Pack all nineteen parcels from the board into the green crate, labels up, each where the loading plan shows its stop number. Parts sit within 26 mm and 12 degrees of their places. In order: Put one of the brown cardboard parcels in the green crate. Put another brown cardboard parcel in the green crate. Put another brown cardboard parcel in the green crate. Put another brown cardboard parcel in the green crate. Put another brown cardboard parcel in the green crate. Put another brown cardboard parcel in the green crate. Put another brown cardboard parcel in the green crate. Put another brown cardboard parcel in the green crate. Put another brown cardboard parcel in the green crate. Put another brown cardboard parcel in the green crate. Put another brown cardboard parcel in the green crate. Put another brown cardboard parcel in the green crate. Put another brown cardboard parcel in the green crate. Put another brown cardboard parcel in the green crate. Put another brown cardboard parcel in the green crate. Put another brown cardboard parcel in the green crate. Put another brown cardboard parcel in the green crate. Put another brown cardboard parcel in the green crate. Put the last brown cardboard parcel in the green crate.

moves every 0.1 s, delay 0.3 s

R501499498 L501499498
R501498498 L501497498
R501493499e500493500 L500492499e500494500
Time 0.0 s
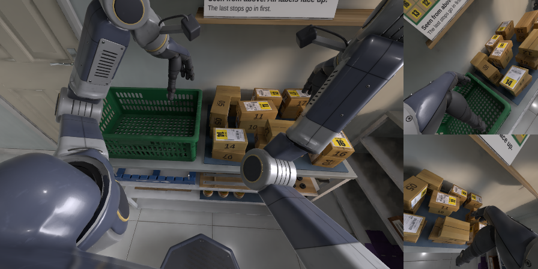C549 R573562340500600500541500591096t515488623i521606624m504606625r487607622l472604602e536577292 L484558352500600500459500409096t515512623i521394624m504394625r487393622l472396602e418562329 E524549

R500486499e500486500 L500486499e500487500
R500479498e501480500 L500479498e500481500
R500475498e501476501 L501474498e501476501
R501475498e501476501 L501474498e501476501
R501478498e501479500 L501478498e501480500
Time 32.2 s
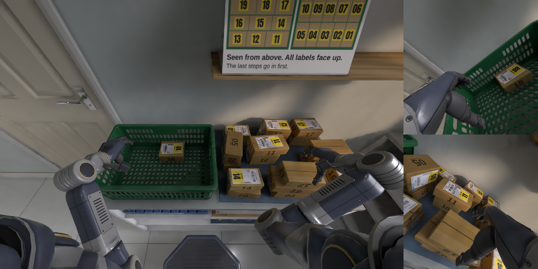C550 R602631321500600500505500600096t515487622i521606624m504607625r487607621l472605602e553629269 L417629333500596528500528404090t515506625i521401625m504401625r487400621l472402606e443633240 E500550

L479482482499500500500
L488490489
hold
hold
hold
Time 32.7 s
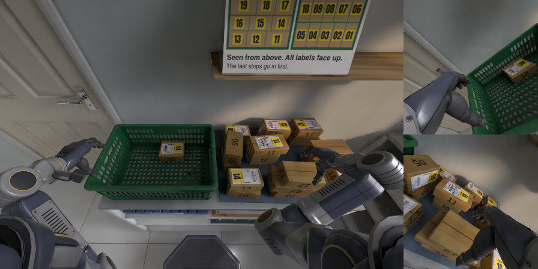C550 R602631321501600500505500600096t515487622i521606624m504607625r487607621l472605602e553629269 L403616320499597526500526403090t515506625i521401625m504401625r487400621l472402606e429631241 E500550

hold
hold
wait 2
R501508500
R501517500500500501500
R500520499
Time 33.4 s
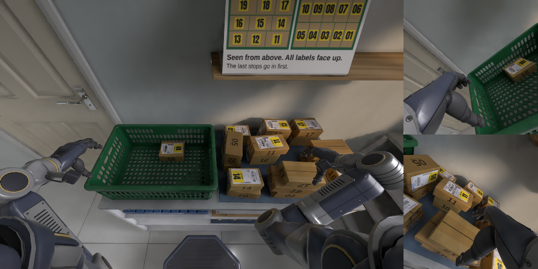C550 R602631321500600500505500600096t515487622i521606624m504607625r487607621l472605602e553629269 L402616320500597526500526403090t515506625i521401625m504401625r487400621l472402606e429631241 E500550

R500518499
R500511499
hold
hold
Rt500511502i500496501m500496500r500496500l500497502
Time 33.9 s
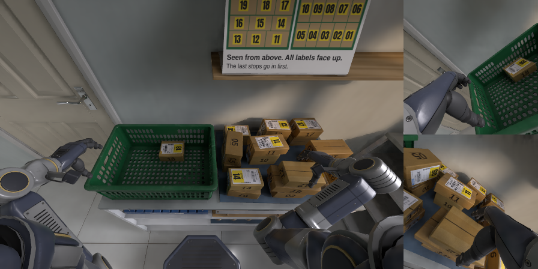C550 R602639321499600500505500600096t515487622i521606624m504607625r487607621l472605602e551631262 L402616320500597526500526403090t515506625i521401625m504401625r487400621l472402606e428631241 E500550

Rt500512502m500495500r500495500l500496502
Rt500511501i500497501r500494500
Rt500502501i500498501m500494501r500494500
Ri500497501m500494501r500498500l500501499
Rt500509501i500501499m500499500l500499501
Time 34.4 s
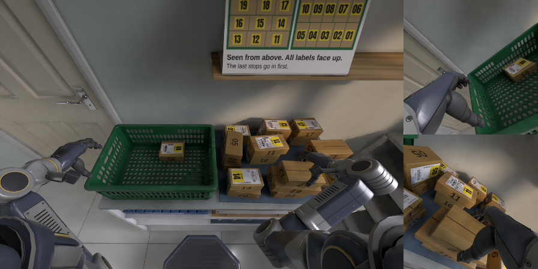C550 R602639321500600500505500600093t515496624i521604625m504603625r487602621l472601604e551631262 L402616320500597526500526403090t515506625i521401625m504401625r487400621l472402606e428631241 E500550

Rt500522501i500497501m500499500r500498501l500498501
Rt501531500i500492502m500496500r500496501
R500500499t500530499i500487503m500491500
Ri499485504m500490501
hold
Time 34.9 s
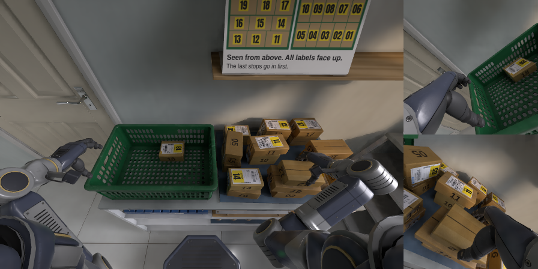C550 R602639321500600500505500600090t516499624i521606624m504603625r487603621l472599605e551631262 L402616320500597526500526403090t515506625i521401625m504401625r487400621l472402606e429631241 E500550

Rr501494501
hold
R499499499 L502500500500500499500t500504499i500496499m500495500r500495500l499495497
R495492499499500502500 L510499502499501494500t500510496i500490497m500489498r500489498l499490494
R488484499500500506500 L519499506498502488500
R477481499501500512500 L524498508498502485500t500507497
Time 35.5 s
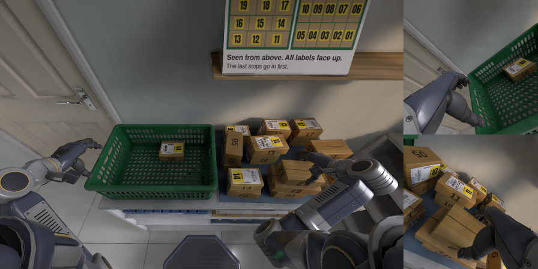C550 R602639321500600501505500600090t516499624i521606624m504603625r487603621l472599605e551631262 L403616320500597526501526403092t515506625i521400625m504400625r487399621l472402605e429631241 E500550

R467482499501500517500 L526498508498502483500i500498499l499494496
R462484498500500518500t498528499i500485503 L527499508498502482500l500496497
R462485498500499519500e493499504 L528499509498502482500l500496497
R462486498501499520500e492500501 L528499509498502482500
R462486498501500520500e495502493 L528499509498502482500
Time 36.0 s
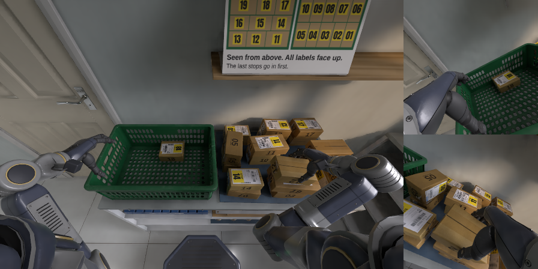C550 R588631321477597501505500600090t516499624i521605624m503603625r487603621l472599605e551630265 L417615324528594521504521402096t515516621i521391622m504390623r487390619l472393601e426630243 E500550

R462487498500500519500e497504486 L528499509498502482500l499497498
R462487498500499519500 L529499508499502482500
R462487498501499520500 L529500508499502482500
R462487498501500520500 L528500509498502482500
R462488499501500519500 L528500509498503482500l500499499
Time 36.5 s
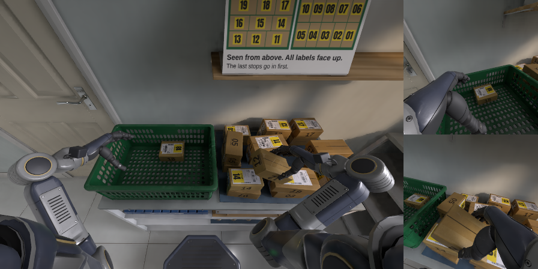C550 R565623320444583501504502600089t515499624i521604624m504603625r487603621l472599605e548631261 L433615330558580516506515401096t515516621i521390622m504390623r487390619l472392600e428631245 E500550

R462489500501499519500 L528500509498502482500
R461490503501499520500 L529500509498502483500
R461491507501500520500 L529500509498502483500l499497498
R462493511500500519500t501528499i500487503m501490500r500493502 L529501509498502482500
R461495516501500519500 L530501509498502482500
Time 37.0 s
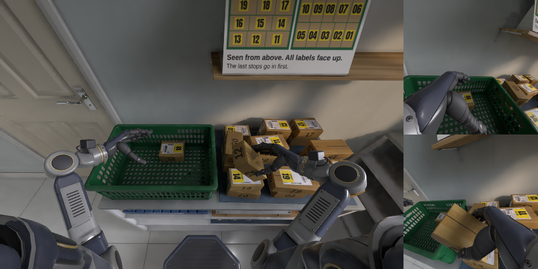C550 R543616321418558501502501600089t514499624i521604624m504603625r487603621l472599605e547633245 L450614335582557510505509401096t515516621i521390622m504390623r487390619l473393601e434632245 E500550

R461498522501500520500 L530501509498502482500l500500499
R461500527501500520500 L529501509498502482500
R460502531501500519500 L529501509498501482500
R461503532501500518500 L530501508498501483500l499497498
R467502527501501515500 L528501508498502484500
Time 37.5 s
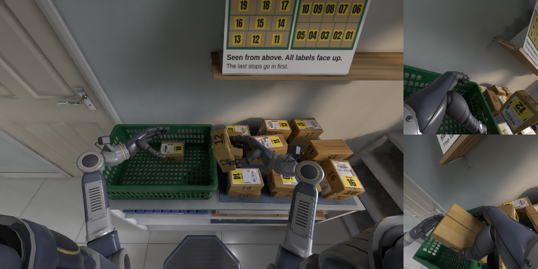C550 R521613331403525500500501600089t514499624i521604624m504603625r487603621l472599605e551633236 L467614340596526504503503400096t515516621i521390622m504390623r487390619l472393600e439633244 E500550

R475501521501501511500 L524500507499502486500
R486501511501501506500 L514500503500501492500l500499499
hold
hold
Rt502527500r500494501 L500499498500499500500l499497498
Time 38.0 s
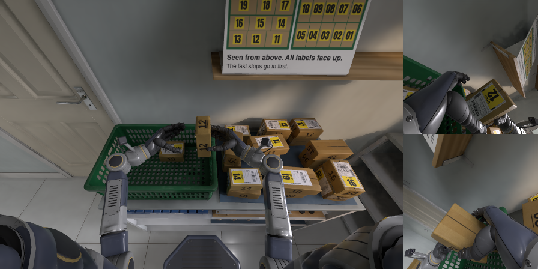C550 R505613344400500500500501600089t514499624i521604624m504603625r487603621l472599605e550633242 L480613344600500500500500400096t515516621i521390622m504390623r487390619l472391599e441633243 E500550

R500499499500500500500
Ll499497498
L501499499l500499499
L507499500
L515499500500501501500l500501500
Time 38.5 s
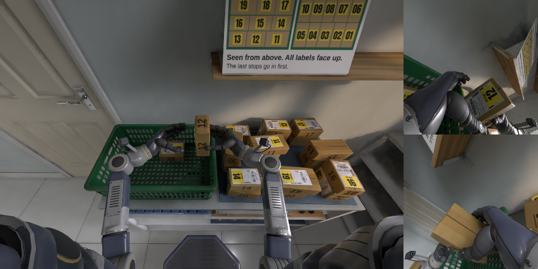C550 R505613344400500500500501600089t515499624i521604624m504603625r487603621l472599605e550633242 L480613344600500501501500400096t515516621i521390622m504390623r487390619l472391599e442633243 E500550

L521500500
L523500500
L522500499l500498499
L517499499
L510499499
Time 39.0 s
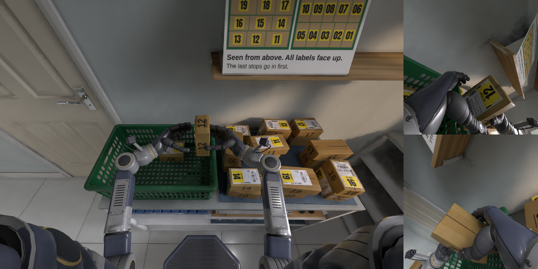C550 R505613344400500500500501600089t515499624i521604624m504603625r487603621l472599605e550633242 L488613345600501500500500400096t515516621i521390622m504390623r487390619l473395602e442633243 E500550

Ll499497498
Ll499498499
Lt500497502i500504502m500504502r500503502l500505503
Lt500496503i500505503m500505502r500504502l500507504
Lt500495502i500505502m500505501r500505502l500505503
Lt500494502i500505502m500505501r500505501
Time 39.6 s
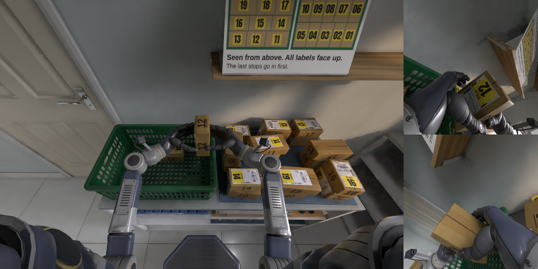C550 R505613344400500500500500600089t515499624i521604624m504603625r487603621l472599605e550633242 L493613345600501500500500400096t515517621i521390622m504390623r487390619l472392600e442633243 E500550

Lt500497501i500505501m500506500r500506500l500499500
Li500498499m500505500r500505500
Lt500499500m500505500r500505500l500497498
Lm500505500r500505500
Li500499500m500505500r500505500
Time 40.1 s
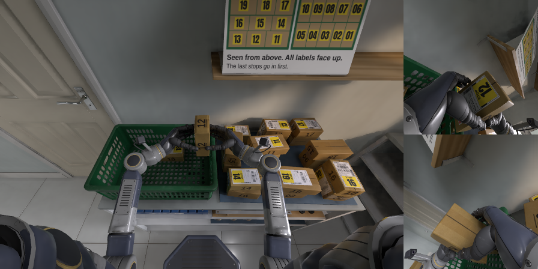C550 R505613344400500500500500600089t515499624i521604624m504603625r487603621l472599605e550633242 L493613345600501500500500400096t515510624i521399626m504399625r487398622l472397603e442633243 E500550

Lt500491502i500506501m500501500r500504500l500501501
Lt500480504i500512503m500503501r500502500l500502501
Lt500470503i500516503m500506500r500503501
Lt500470502m500508500r500505501l499500500
Li499513502m500509500l500496498
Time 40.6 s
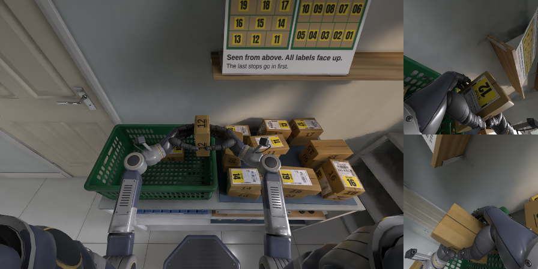C550 R505614344400500500500501600089t515499624i521604624m504603625r487602621l472599605e550633242 L493613345600501500500500400091t516508624i521401626m504402625r487402621l472398604e442633243 E500550

Lr500505501l500496498
Li499514502l500498499
hold
Rt500521501i500490503m500493501r501496501l501499501
Rt500507501i500497501m500498500r500499500l500500501
Rt500499500i500501500m500501500r500501500l500501499
Rt500498500i500501500m500502500r500502500l499504498
R500500499t500497500i500502499m500503500r500502500l499506497 Lt499472502i500513502r501504500l500501501
Rt500496500i500502499m500504499r500504500l500505497
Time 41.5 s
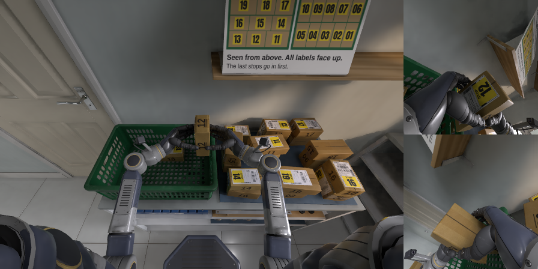C550 R505613344400500500500501600091t515498624i521605624m504603625r487603621l472599605e550633242 L493613345600501500500500400089t516506624i521401626m504402625r487402622l472396602e442633243 E500550

Rt500489497i501508496m500508497r500508497l500512492
Ri501509495m501504498r501505498
Ri501509495m501501500r501501499l500507495
Ri500502498l500499500 Lt501473502r500506501l500499499
Ri500498501m500499501l500496503
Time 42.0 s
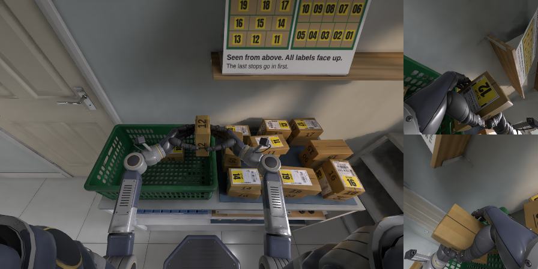C550 R505614344400500500500501600096t515489623i521609623m503611623r487610620l472609599e550633242 L493613345600501500500500400089t514506624i521401626m504402625r487401621l472397603e442633243 E500550

Rl500495503
Ri500499500 Lt502473502l500497498
hold
hold
hold
